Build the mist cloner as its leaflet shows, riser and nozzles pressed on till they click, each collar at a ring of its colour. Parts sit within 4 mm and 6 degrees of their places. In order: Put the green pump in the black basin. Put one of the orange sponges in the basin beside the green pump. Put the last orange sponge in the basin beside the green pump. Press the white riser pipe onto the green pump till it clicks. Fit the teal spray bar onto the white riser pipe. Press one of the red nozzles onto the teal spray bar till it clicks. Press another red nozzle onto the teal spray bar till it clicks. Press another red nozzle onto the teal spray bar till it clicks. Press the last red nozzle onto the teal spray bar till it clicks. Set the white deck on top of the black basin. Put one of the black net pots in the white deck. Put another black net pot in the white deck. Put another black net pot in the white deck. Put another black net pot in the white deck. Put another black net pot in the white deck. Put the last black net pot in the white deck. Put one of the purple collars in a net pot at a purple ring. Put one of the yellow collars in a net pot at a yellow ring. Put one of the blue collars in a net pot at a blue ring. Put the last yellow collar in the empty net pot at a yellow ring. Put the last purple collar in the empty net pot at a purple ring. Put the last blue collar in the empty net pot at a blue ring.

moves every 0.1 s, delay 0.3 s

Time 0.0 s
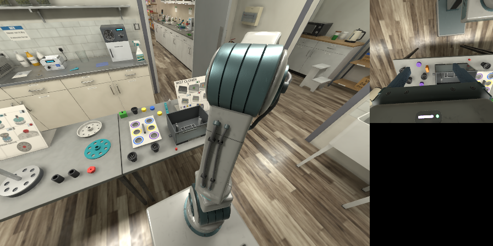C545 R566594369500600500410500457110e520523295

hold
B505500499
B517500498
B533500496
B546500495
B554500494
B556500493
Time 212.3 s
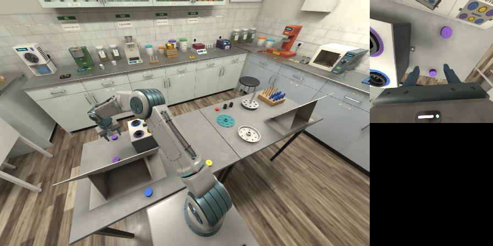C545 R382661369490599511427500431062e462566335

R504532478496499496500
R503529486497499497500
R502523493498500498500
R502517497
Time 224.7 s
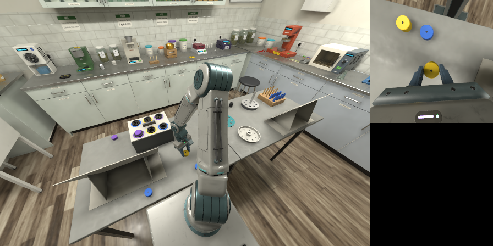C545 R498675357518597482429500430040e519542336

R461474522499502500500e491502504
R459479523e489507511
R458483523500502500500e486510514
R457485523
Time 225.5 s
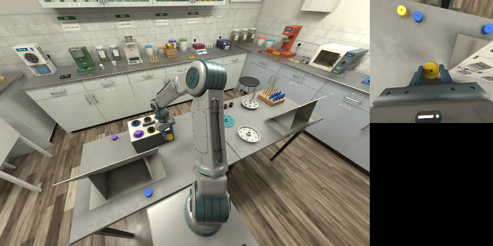C545 R468653373518596480426500433040e510543337

R460490522
R464493520500501500500
R471498516
R478504513
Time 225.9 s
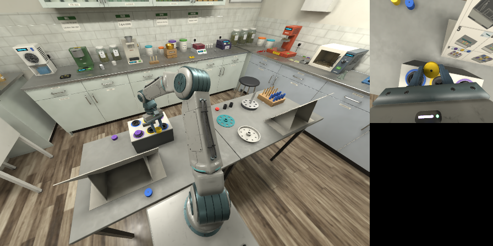C545 R453648382517596480424500435040e503549342

R487508507
R495509503
R499506501
hold
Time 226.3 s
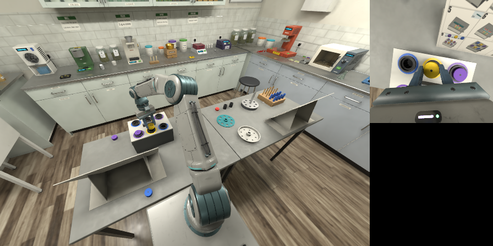C545 R441648388517596479424500435040e494557347

hold
hold
hold
hold
R500501500
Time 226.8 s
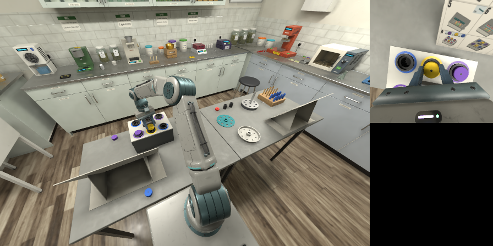C545 R440650389517596480424500435040e492559348

R500503499
R500505499
R500506500
R500506500
R500506500
R500505500
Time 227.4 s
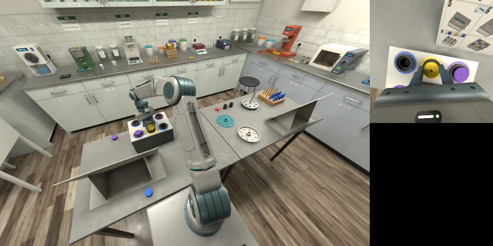C545 R440651388517596480424500435040e492559348

R500506500
R500506500
R500504500e503503503
hold
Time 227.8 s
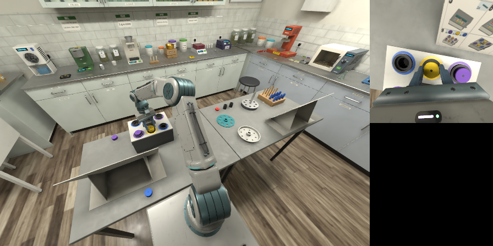C545 R440653389517596480424500435040e492560349

hold
hold
R500500500500500500514
R501500500500500500511
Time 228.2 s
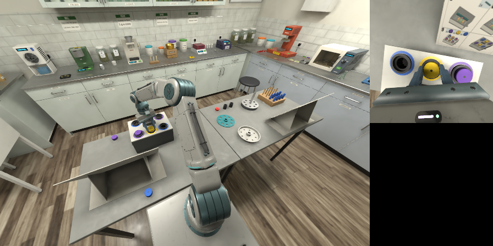C545 R440655389517596480424500435040e492561350

hold
R500495500
R500487500500500500511
R507479495500501500500
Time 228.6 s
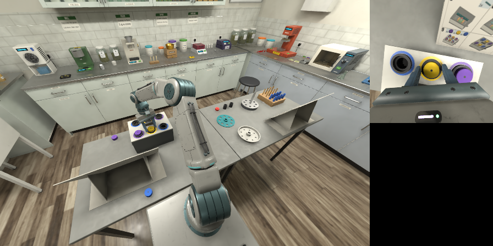C545 R440655389517596480424500435051e492561350

R518475488
R531480481499502499500
R541492476499503499500
R545503472499504499500
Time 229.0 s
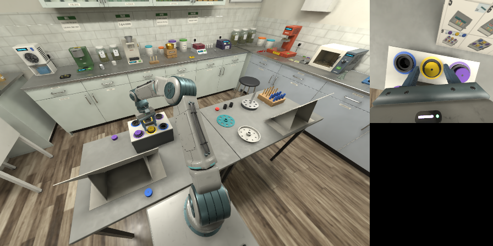C545 R443649387517596480423500436062e496555346

R546508471498504499500
R546511472498504499500
R546513473498505499500e524485483
R546514472498505499500e522487484
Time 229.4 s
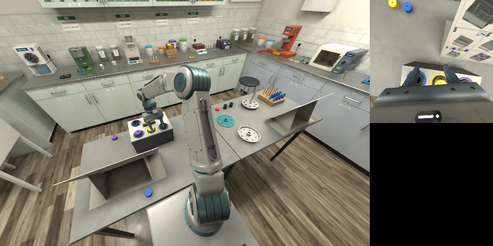C545 R459647377517596478421500439062e506544337

R545514472498504499500e519488484
R545514472499504499500e517489484
R545514472499505499500
R545515472498505499500
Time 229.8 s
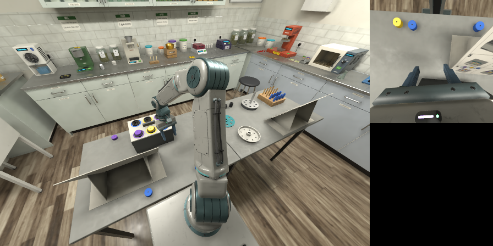C545 R477651366516595475417500444062e514539332

R544517473498504499500
R543520474498504499500
R542523474499504499500
R538527477499504499500
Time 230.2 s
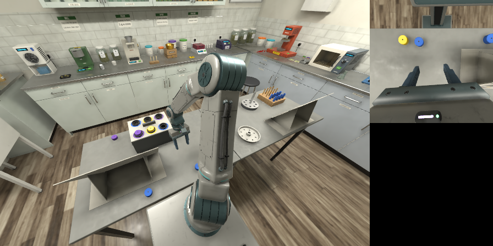C545 R498659353515595472413499451062e522534325

R531531481499503499500
R523531486499503499500
R515529490499502499500
R508523494
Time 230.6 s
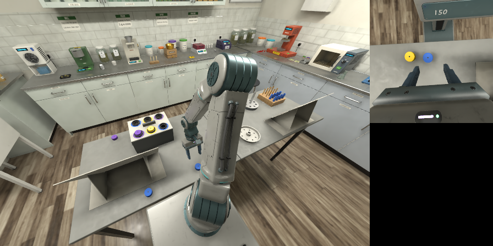C545 R513668344515594469411500455062e526535326

R503517498
R501510500500501500500e503508510
Re503504504
hold
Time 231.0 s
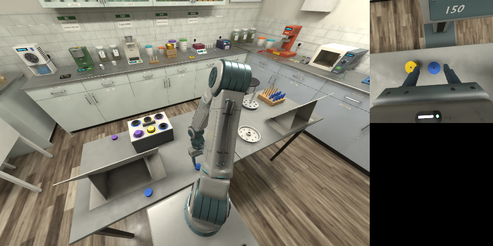C545 R521681339515593468409500458062e528543336

R500500500
hold
R498503499
R495507498
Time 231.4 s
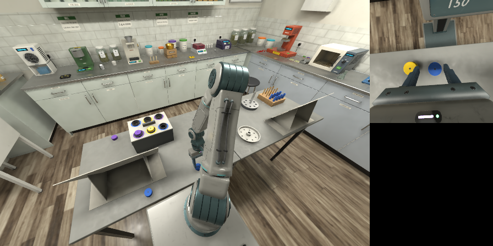C545 R521683339514593467409500459062e529544337

R494512498
R496515499
R498515500
R499511500
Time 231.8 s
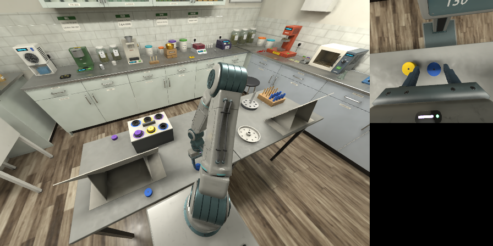C545 R520684339514593467409500459062e528545338

R500506500
R500502500
hold
R500500500500500500472
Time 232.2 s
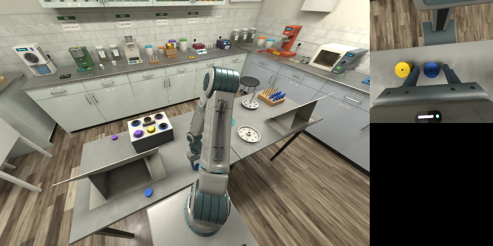C545 R519690338515593467409500459062e526549343

hold
hold
hold
hold
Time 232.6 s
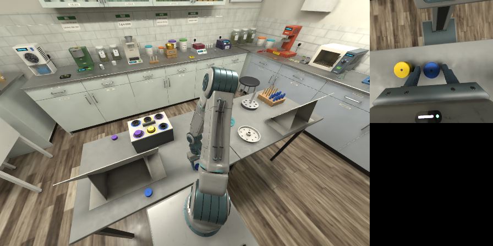C545 R519690338515593467409500459040e526550344

R500500500500500500493
R500500500500500500504
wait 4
R500492500
R500482500
R499470501
R498462503
R494459513
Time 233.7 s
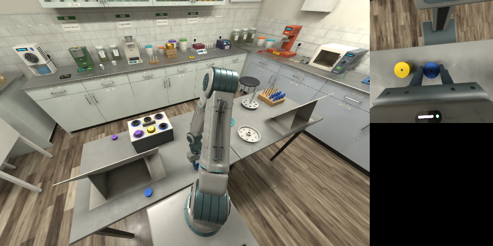C545 R519688338515593467409500459040e527547341

R489460524e503483475
R483465535e500492488
R480472541e497499499
R478477543e495505508
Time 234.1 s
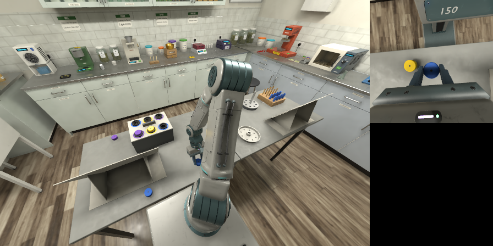C545 R517672342515594468409500459040e528537328

R476479544
R473481543
R470482540500499500500
R467483538
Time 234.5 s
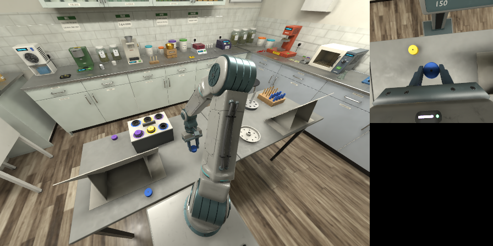C545 R509660359514593467409500459040e526538330

R465484536
R462486533
R459487531
R456488528e481519520
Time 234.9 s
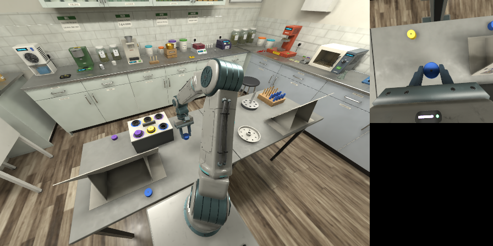C545 R495653376515593467409500458040e520543337

R455490525
R457493522
R459496518
R466501515
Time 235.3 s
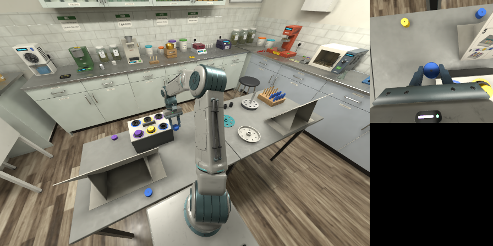C545 R478647389515593467409500458040e512551346

R475506512
R486510507
R494511502
R499507500
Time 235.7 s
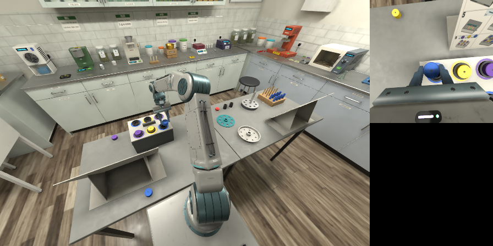C545 R462646396515593467409500458040e502560351

hold
hold
hold
R501501500
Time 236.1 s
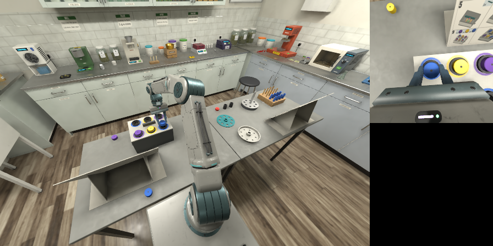C545 R459650397515593467409500458040e501562353

R501503501
R501505501
R501506500
R500506500
R500506500
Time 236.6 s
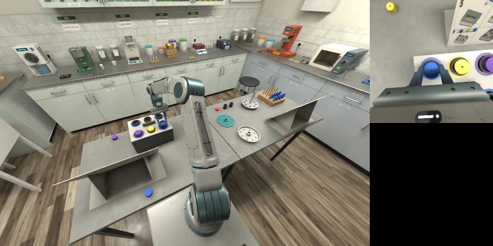C545 R459651397515593467409499458040e501562353

R500506500
R500506500
R500505500
R500504500
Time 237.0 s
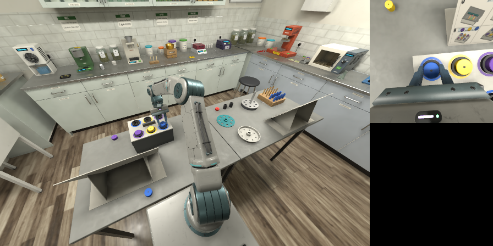C545 R459653397515593467409499458040e501563353

hold
hold
R500499500500500500515
R500499500500500500511
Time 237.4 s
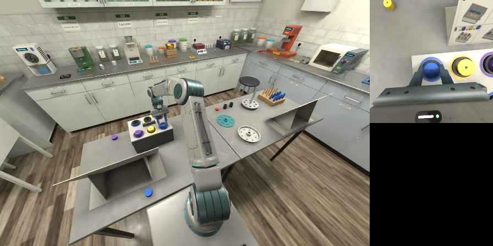C545 R459655397515593467409499458040e501564354

hold
R500493500
R501485499500500500511
R509478493500502500500
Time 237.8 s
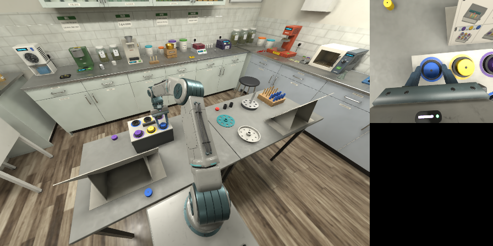C545 R459655397515593467409499458051e501564354

R520475486501503500500
R533482479501505500500e528469479
R541494473501506501500
R545505471501507501500
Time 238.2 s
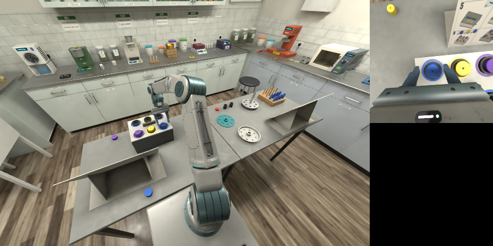C545 R463647395514594468408500460062e504557349

R545509470501508500500
R545512470501508500500
R544513471501508500500
R544513471501509500500
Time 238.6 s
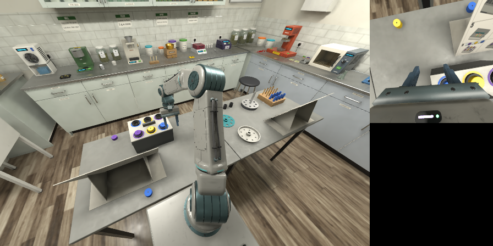C545 R479647384510594468405500468062e514547342

R544513471502509500500
R544514470502509500500
R544514471501509500500
R544515472501509500500e519493484
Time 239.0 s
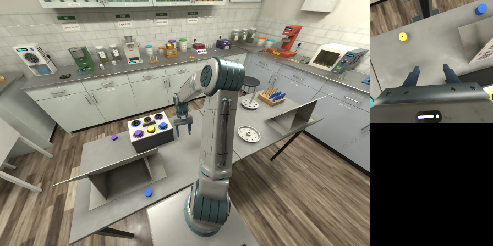C545 R500653370506595470402500482062e524538329

R544517472502508500500
R542521472502508500500
R540524473501508500500
R536528476501507500500
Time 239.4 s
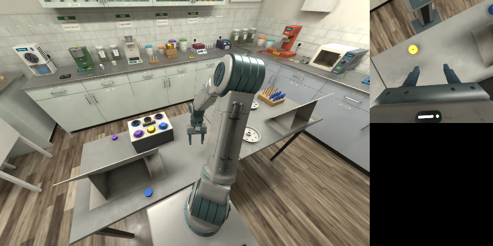C545 R517659360502596471400500493062e530535324

R531531480501505500500
R522531486501504499500
R513528491501504499500
R506522496
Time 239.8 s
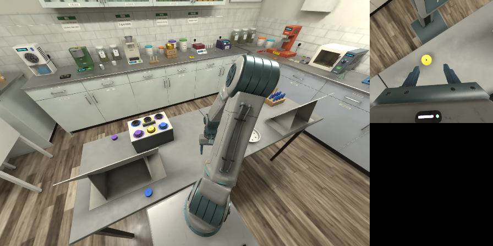C545 R534672348498596473400499505062e539537324

R503516498500501500500
R501509499500501500500
hold
R500500500
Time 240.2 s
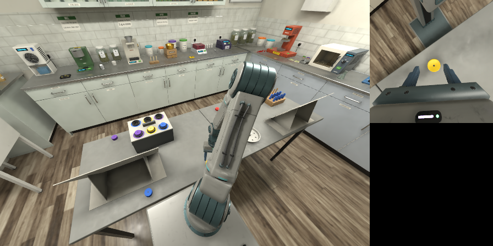C545 R538682345498597474400500509062e543542330

hold
hold
R497504499
R494508498
R494513498
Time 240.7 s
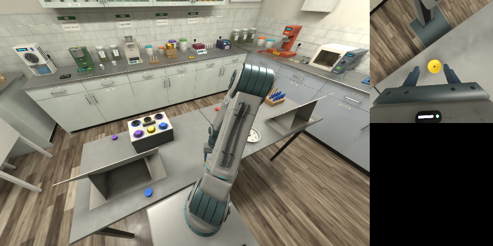C545 R538683345498597474400500509062e543543331

R496516499
R498514499
R500510500
R500505500
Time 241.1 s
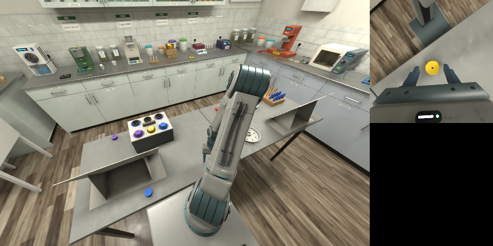C545 R536687345498597474400500509062e542546336

R500502500
hold
R500500500500500500472
hold
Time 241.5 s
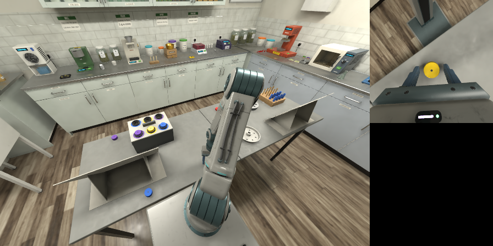C545 R536690345498597474400500509062e542548338

hold
hold
hold
R500500500500500500493
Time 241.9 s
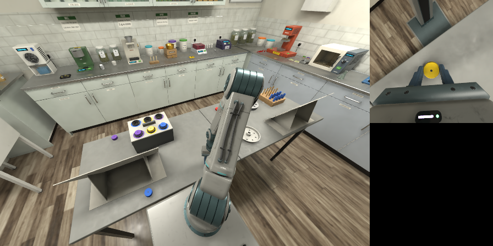C545 R536690345498597474400500509040e542548338

R500500500500500500504
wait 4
R500491500
R500481500e502486483
R500469500e500478472
R499460501e495473464
R493453504e489471462
R485452508e484474464
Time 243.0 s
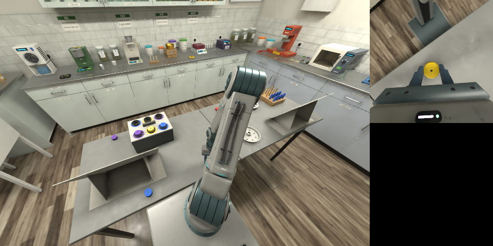C545 R536687345498597474400500509040e542546335

R476457515
R468464521
R462470525
R459476527
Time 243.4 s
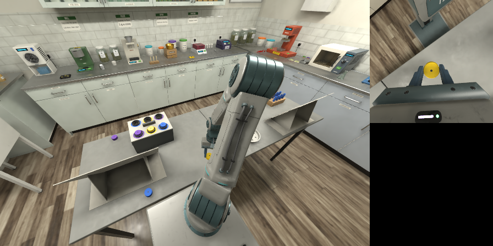C545 R533668347498597475400500509040e538534319

R457482528
R456486528
R455488528
R455490529
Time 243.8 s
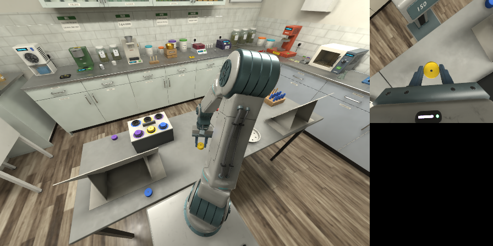C545 R518654356498597474400500509040e530530316

R455492529e489512523
R454493529e488513524
R454493529e485515524
R454493528e483516524
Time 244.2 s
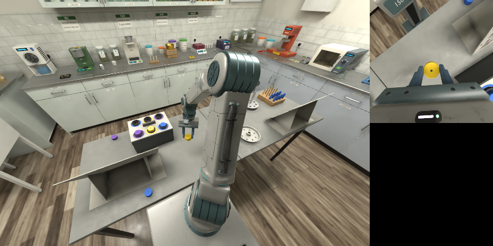C545 R499649368498597474400500509040e524533323

R455493529
R455492529
R455493529
R455493528
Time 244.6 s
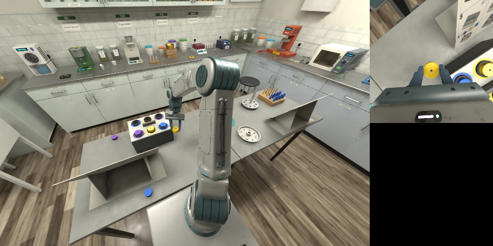C545 R477645382498596474400500509040e516542336

R455493529
R455493529
R454495529
R455498528
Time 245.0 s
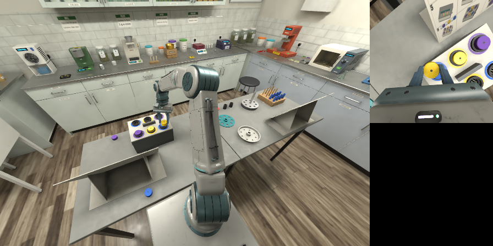C545 R460643393498596474400500509040e508549343

R457503527501499500500
R462508525
R472515519
R481519512
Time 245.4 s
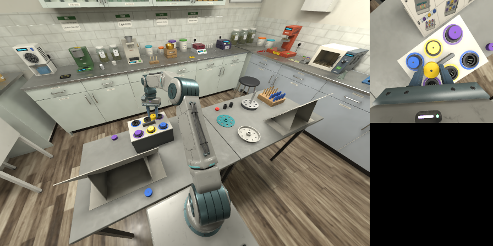C545 R439640406498596473400500509040e490568354

R491518506
R497514502
R500508501
hold
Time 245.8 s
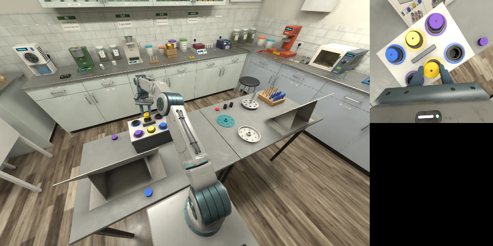C545 R428647413498597474400500508040e480583357

hold
hold
hold
R500500500
